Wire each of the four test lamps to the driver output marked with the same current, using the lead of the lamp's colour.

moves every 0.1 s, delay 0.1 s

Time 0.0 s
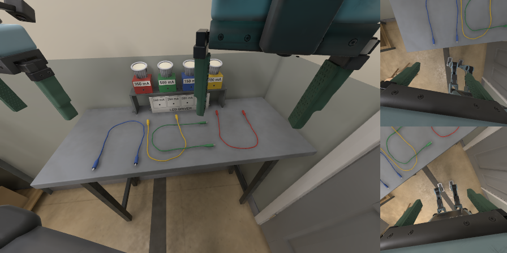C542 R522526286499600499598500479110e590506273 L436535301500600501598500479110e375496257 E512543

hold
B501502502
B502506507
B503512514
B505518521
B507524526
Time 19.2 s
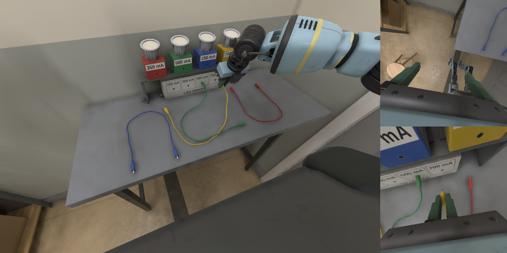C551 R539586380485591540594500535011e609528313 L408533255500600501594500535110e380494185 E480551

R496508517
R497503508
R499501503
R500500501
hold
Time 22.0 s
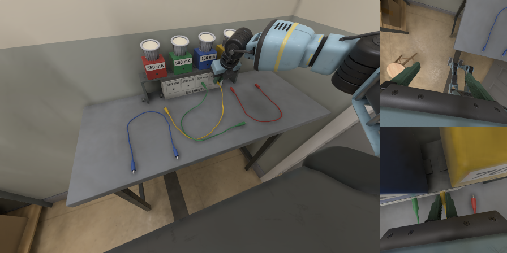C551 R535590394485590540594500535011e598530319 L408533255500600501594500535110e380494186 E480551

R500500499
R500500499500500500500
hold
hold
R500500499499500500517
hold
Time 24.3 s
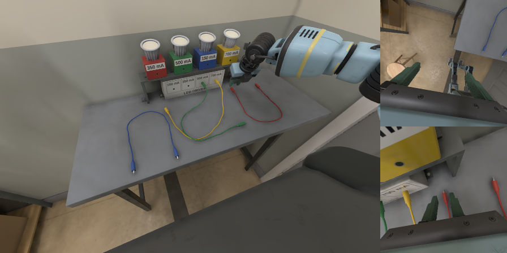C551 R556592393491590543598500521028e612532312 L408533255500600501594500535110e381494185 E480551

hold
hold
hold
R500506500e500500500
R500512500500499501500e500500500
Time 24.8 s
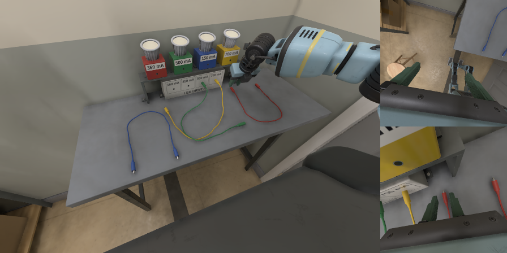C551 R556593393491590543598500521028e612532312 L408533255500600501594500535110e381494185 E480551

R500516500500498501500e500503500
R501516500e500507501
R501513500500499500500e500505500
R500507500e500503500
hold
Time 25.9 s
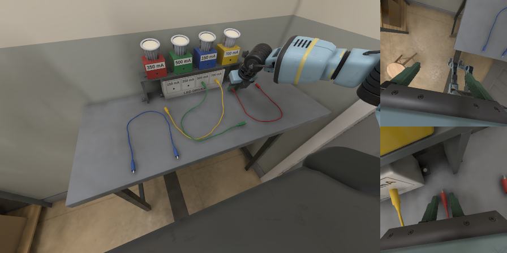C551 R556600393489590543597501523028e611534312 L408532255500600501594500535110e381494185 E480551

hold
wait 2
R502502500
hold
hold
R502497500
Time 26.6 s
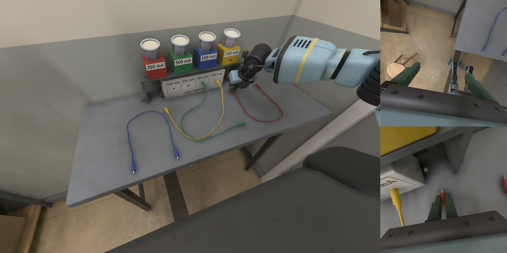C551 R556600393489589543597500523011e611534312 L408532255500600501594500535110e381493185 E480551

R500489499
R492473496500499500500
R483460490
R470457482500498500500
R459462476500497500500
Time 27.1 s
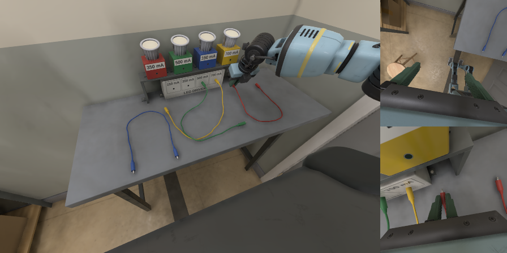C551 R552589391489590543597500524011e612530312 L408532255500600501594500535110e381493185 E480551

R452473473500497500500e484483506
R449483471500496500500e478485509
R448498470500496500500e477493510
R447511471500496500500e472498512
R449523479500497500500e465502514
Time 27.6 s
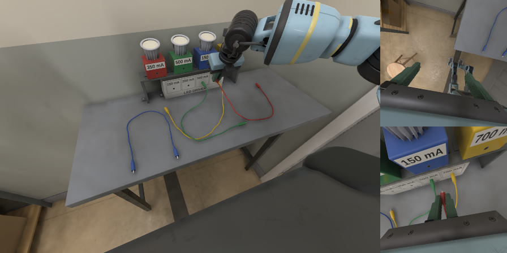C551 R527577376487589543595500530011e602523316 L408532255500600501594500535110e381493185 E480551

R453526490500497501500
R466522505
R480516516500499500500
R490508515
R496504508
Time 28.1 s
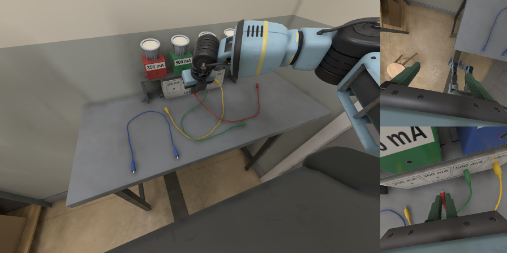C551 R506588373485590542594500534011e585526322 L408532255500600501594500535110e381493185 E480551

hold
R500500501
hold
hold
hold
R499499503499499500500
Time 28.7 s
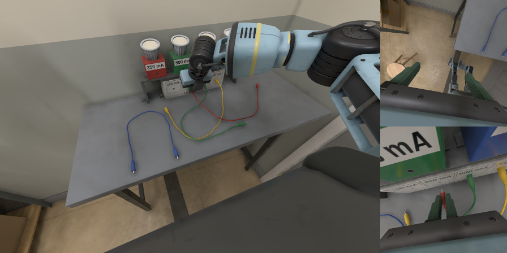C551 R505589375485589542594500534011e583527322 L408532255500600501594500535110e381494185 E480551

R498499506
R498499507
R498499507500499500500
R497499506
R497500505
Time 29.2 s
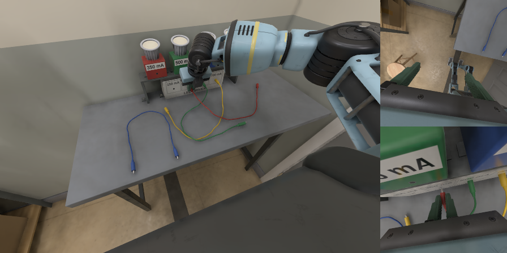C551 R504589378484590541593500536011e582527322 L408532255500600501594500535110e381494185 E480551

R498500505
R499499506501500500500
R499499507
R498499509502501501500
R498498510
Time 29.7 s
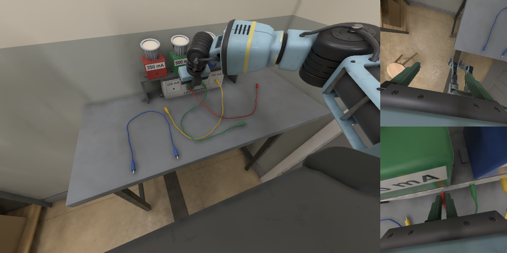C551 R503589380484590541593500536011e579528323 L408532255500600501594500535110e381494186 E480551

R498498511
hold
hold
hold
R499499505502500500500
R500499503501500500500
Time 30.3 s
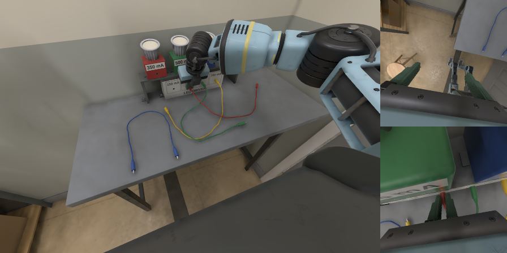C550 R502589382484590541593500536011e578528323 L408532255500600501594500535110e380494186 E480551

R500499501500500500500
R500500499
hold
R500500499
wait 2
R500500499499500500517
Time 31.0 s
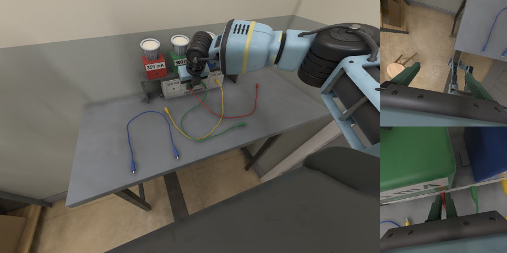C551 R502589381484590541593500536011e579528323 L408532255500600501594500535110e381494185 E480551

hold
hold
hold
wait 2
R502496497
R502492492500499499500
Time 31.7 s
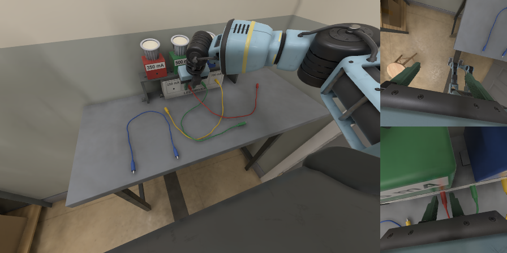C551 R502589381484590540593500536028e579528323 L408532255500600501594500535110e381494185 E480551

R498484479
R490480468501498500500
R475487464501497500500
R460500465500496500500e475494502
R452510470500495500500e464499503
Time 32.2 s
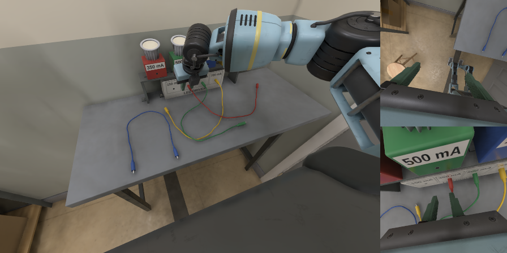C551 R498582368484590541592499539028e580523322 L408532255500600501594500535110e380494185 E480551

R454515475500495500500e465504502
R466519482500496501500
R480519489
R491515495
R497509499
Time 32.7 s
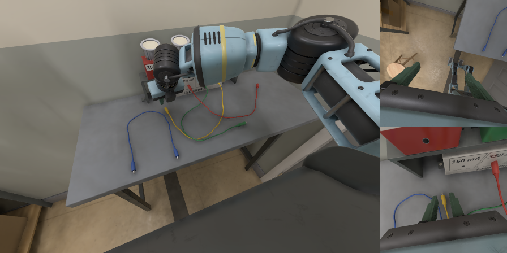C551 R478590356480590539589500545028e564526323 L408533255500600501594500535110e381494185 E480551

hold
hold
hold
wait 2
R502505498500499500500
R503511496
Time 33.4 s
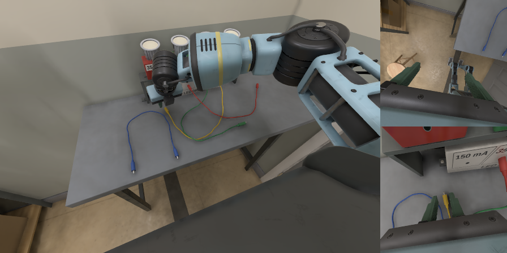C551 R477592356480590539589500545028e563527323 L408533255500600501594500535110e381494185 E480551

R502516496500499500500
R501518498
R501514500
R500507500
hold
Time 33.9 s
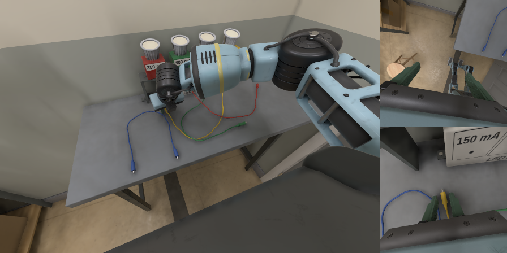C551 R478599354479590539588500547028e564531324 L408533255500600501594500535110e381494185 E480551

R500503500500500499500
hold
hold
hold
R500503500500500500472
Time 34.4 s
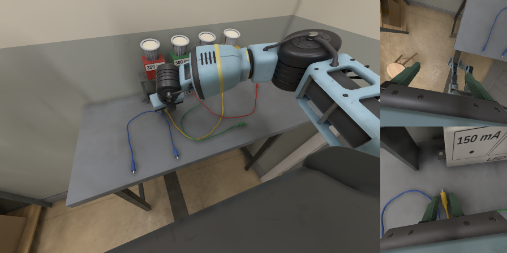C551 R478599354479590539588500547028e564531324 L408533255500600501594500535110e381494185 E480551

hold
hold
R501501501500500499500
hold
hold
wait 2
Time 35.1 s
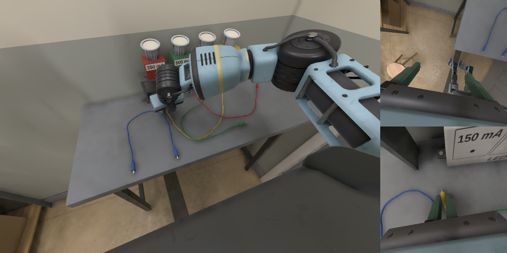C551 R478600354480590539588500547011e564531324 L408533255500600501594500535110e381494185 E480551

R502499496
R507496492
R520489489
R534481490500501501500
R545477499500502501500
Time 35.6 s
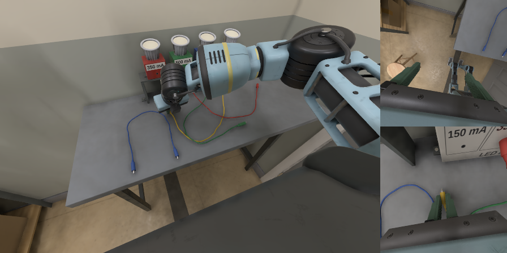C551 R484597351480590539588500547011e568529324 L408533255500600501594500535110e381494185 E480551

R551476510500503500500e548485491 Le500500499
R552476517e548485488
R552476520499503500500
R551477523500503500500
R551477525500503500500
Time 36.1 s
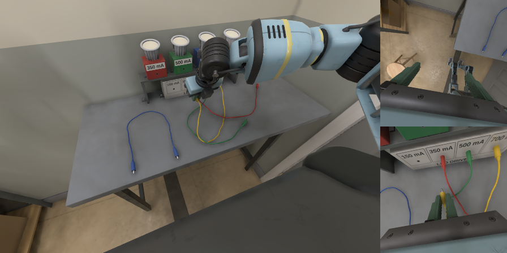C551 R512584358481589540591501542011e594523319 L408533255500600501594500535110e381494185 E480551

R550478526500503499500
R550478527500503499500
R549479529500503500500
R547480531500503500500e521498486
R544483533e511497492
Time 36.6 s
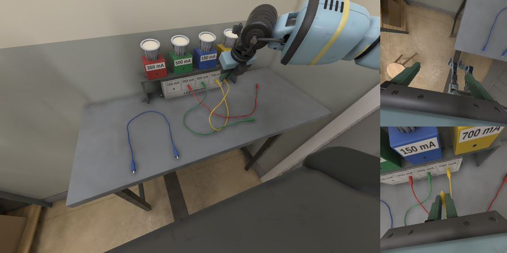C551 R539572374483589541593500537011e612523310 L408533255500600501594500535110e381494185 E480551

R538485534500502500500e505498496
R524493533
R509500528501501500500
R500503518501501499500
R498501509
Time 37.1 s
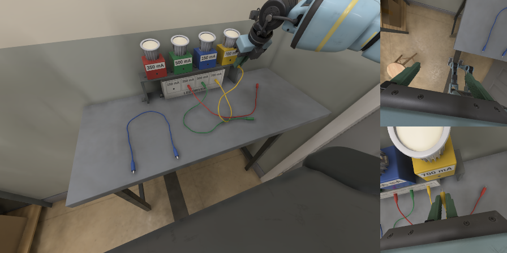C551 R552567390484589542594500535011e613522309 L408533255500600501594500535110e381493185 E480551

R499500503
hold
hold
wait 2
R499501502
R497501505499499500500
